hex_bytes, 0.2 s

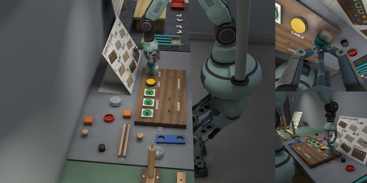R 89 1114 1594, 15 99 0, 10 -2 99, 4, tips 0 -10 145, 9 5 145, -8 5 145. Base. Camera 1982, 0 64 77, 100 0 0

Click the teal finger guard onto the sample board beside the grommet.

804800819800800800FFF8007F781582680B8177E381181F800800800
